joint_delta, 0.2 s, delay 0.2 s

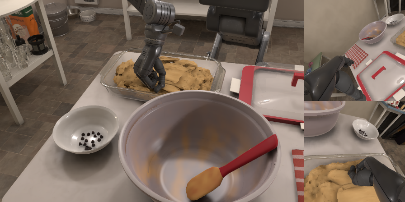R joints 103 22 -97 75 -109 71 -89, 644 -68 17, -10 30 -95, 87 -44 -23, 0, tips 37 64 101, 21 42 63, 5 40 62, -10 37 58, -22 37 55. L joints 142 71 -87 97 92 -97 26, 455 403 319, 0 0 -100, -100 0 0, 96, tips 15 12 123, 21 -106 124, 4 -106 125, -13 -107 122, -28 -104 102. Torso joints 175. Base. Camera 1280 255 558, -68 -37 -64, -44 90 -6

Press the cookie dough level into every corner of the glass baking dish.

R551511510491566534436500t495503501i500500500m500502504r500501501l500500500 L505500503498501495498500 T498 B500500498
